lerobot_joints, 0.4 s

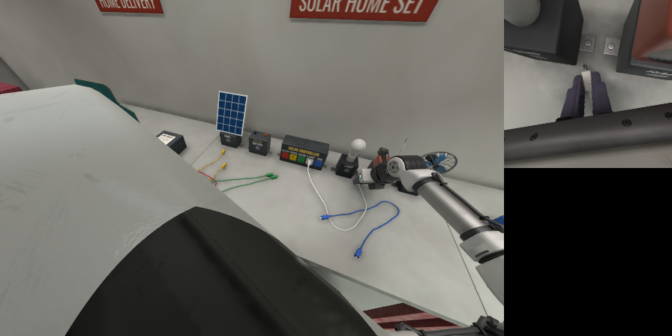R joints 51 91 -94 96 89 -57 3, 855 43 16, 36 33 -87, 67 -74 0, 11. Torso joints 606. Base. Camera 229 56 549, 51 48 -71, 69 -73 0
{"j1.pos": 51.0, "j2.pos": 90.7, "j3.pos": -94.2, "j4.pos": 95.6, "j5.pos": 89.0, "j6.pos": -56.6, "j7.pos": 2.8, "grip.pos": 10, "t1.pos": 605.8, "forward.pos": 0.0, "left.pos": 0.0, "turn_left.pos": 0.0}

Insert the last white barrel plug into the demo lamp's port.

{"j1.pos": 54.0, "j2.pos": 97.8, "j3.pos": -92.9, "j4.pos": 107.3, "j5.pos": 84.2, "j6.pos": -58.3, "j7.pos": 27.0, "grip.pos": 0, "t1.pos": 603.9, "forward.pos": 0.0, "left.pos": 0.0, "turn_left.pos": 0.0}
